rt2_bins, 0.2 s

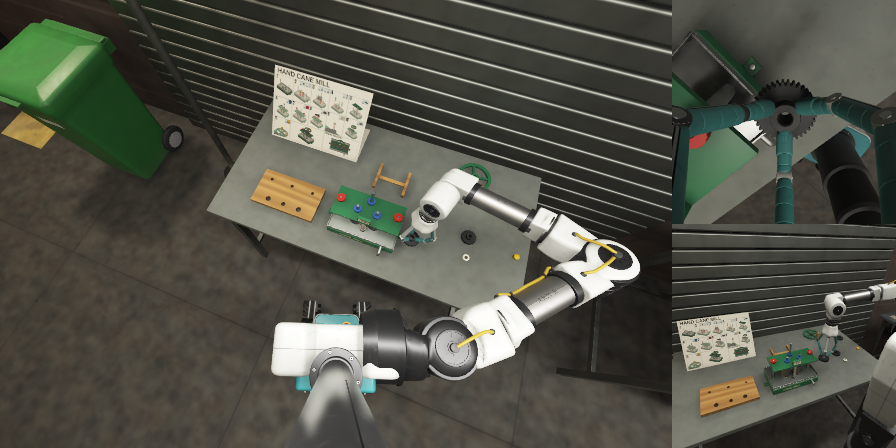R 376 -262 159, 1 0 -100, -100 4 -1, 21, tips 0 -15 199, 15 9 199, -15 9 199. Base. Camera 33 -9 1150, 36 2 -93, 3 -100 -1

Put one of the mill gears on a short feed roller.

0 135 137 162 128 128 128 246 128 128 128 128 128 128 128 128 128 128 128 128
